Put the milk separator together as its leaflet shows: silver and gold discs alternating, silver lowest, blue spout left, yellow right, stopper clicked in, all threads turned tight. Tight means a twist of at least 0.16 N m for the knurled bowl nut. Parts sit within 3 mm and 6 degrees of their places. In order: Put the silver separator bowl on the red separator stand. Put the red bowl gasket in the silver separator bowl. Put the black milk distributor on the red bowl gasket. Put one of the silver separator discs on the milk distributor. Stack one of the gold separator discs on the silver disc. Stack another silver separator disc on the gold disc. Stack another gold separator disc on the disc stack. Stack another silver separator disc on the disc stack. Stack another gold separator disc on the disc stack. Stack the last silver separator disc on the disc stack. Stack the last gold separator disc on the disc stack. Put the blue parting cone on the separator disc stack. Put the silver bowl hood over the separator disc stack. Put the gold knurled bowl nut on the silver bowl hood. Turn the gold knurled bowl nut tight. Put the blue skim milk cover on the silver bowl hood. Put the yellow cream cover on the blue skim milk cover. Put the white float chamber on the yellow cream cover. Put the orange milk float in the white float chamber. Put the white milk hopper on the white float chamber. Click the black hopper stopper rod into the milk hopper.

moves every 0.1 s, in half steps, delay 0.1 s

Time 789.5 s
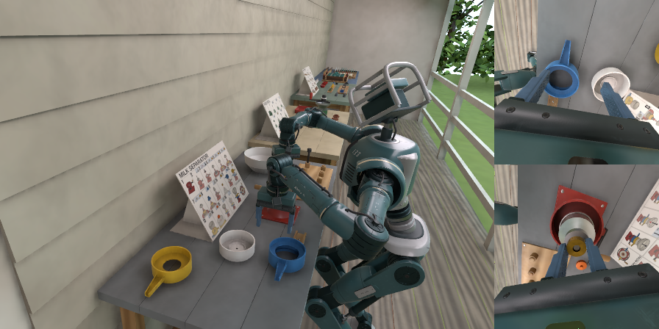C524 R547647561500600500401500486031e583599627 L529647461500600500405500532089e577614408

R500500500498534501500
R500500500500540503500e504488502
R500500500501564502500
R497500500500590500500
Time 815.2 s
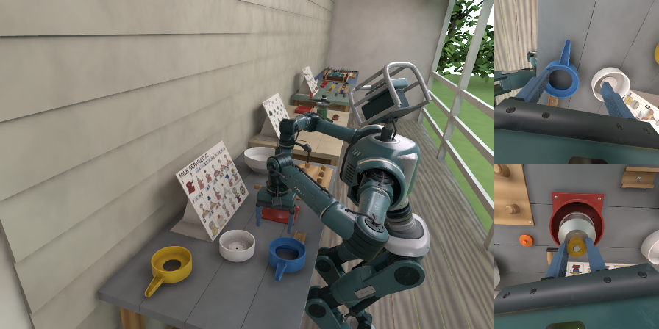C524 R547648561500600500474500404031e582604627 L529647461500600500405500532089e577614408

R500500500501606502500
R500500500500604503500
R500500500498604501500
R500500500500606500500
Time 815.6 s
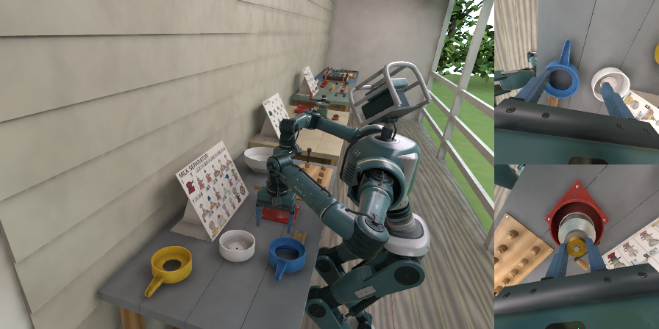C524 R547648561500600500408500460031e582601627 L529647461500600500405500532089e577614408

R500500500500606500500
R500500500501604502500
R500500500501604502500e504482499
R500500500500606503500
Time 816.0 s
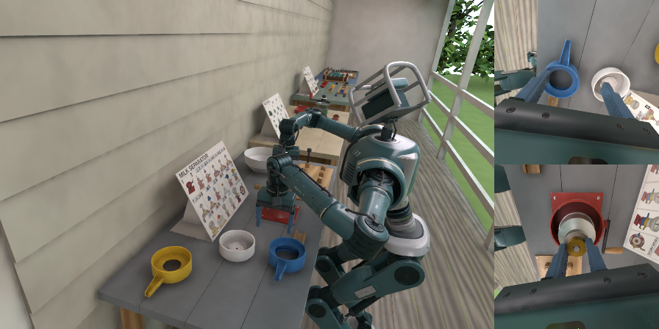C524 R547648561500600500404500529031e583598627 L529647461500600500405500532089e577614408

R498500501498602501500
R500500500500472500500 L500500500
hold
hold
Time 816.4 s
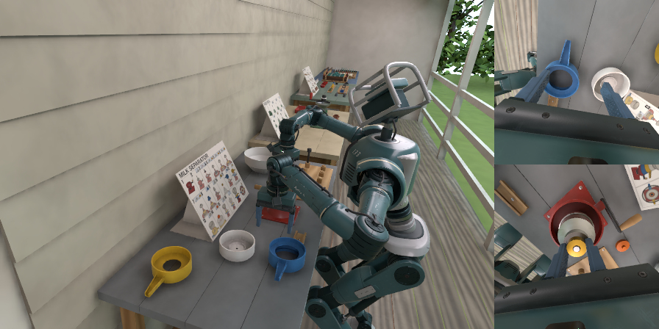C524 R547648561500600500413500549031e583598627 L529647461500600500405500532089e577614408

R500500500500496500504
hold
R500500500500494500500
R500500500500480500500
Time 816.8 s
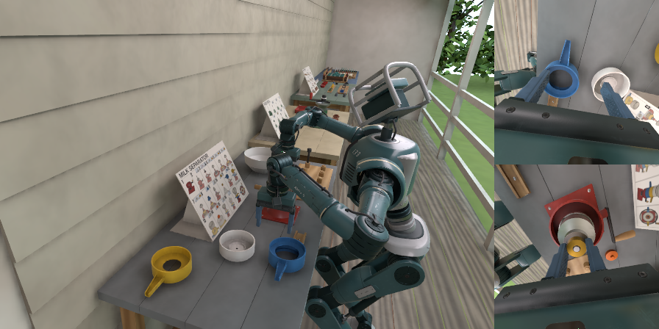C524 R547648561500600500410500545031e583598627 L529647461500600500405500532089e577614408

R500500500500472500500
R500500500502480499500
hold
hold
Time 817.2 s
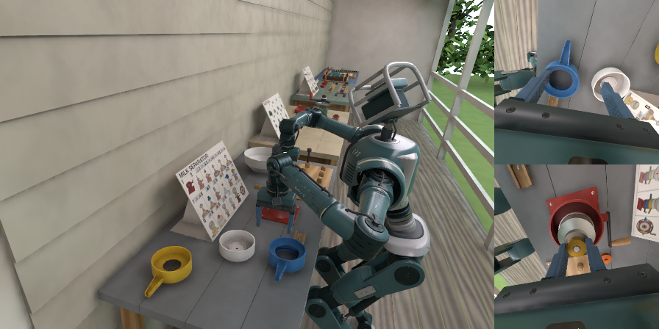C524 R547648561500600500405500532031e583599627 L529647461500600500405500532089e577614408

R500500500500500500513
hold
hold
hold
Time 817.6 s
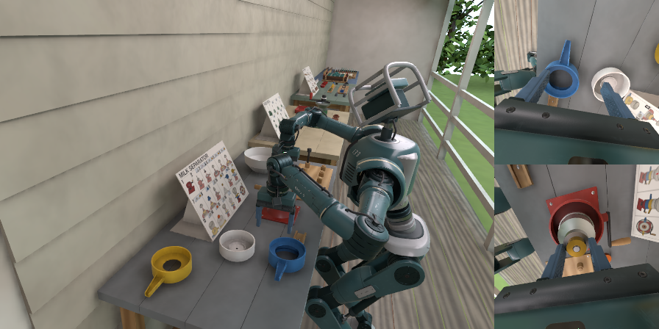C524 R547648561500600500405500532044e583599627 L529647461500600500405500532089e577614408

R500492500 L501506507500502500460
R500466500 L503528529500508500460
R501446502 L505550549500514500460
R505450509 L507564563500516500460
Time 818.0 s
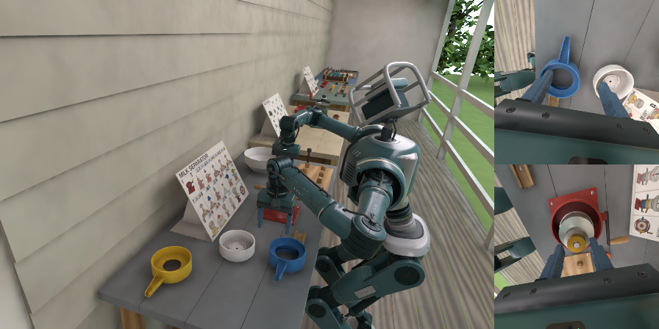C524 R547641561500600500405500532044e583595626 L530653467500600500407500538070e575614409

R512466524 L507568570500518500460
R529486552 L507570570500520500461
R542500577 L506568569501520502500
R547508589e564510577 L507560563501518502500
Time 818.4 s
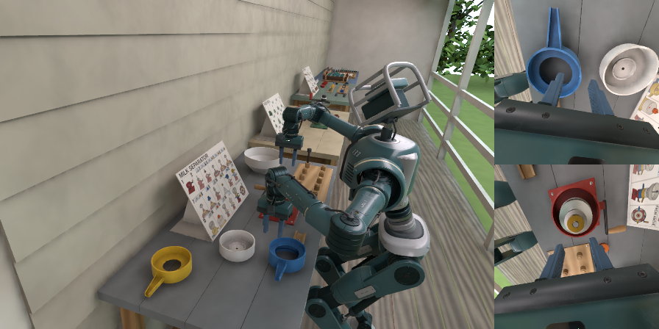C524 R553637571500600500405500532044e590595636 L531669482500600500414500551034e565616415

R548512590e572512575 L506548547500514500500
R550512589 L504526526
R550512589
R550512589
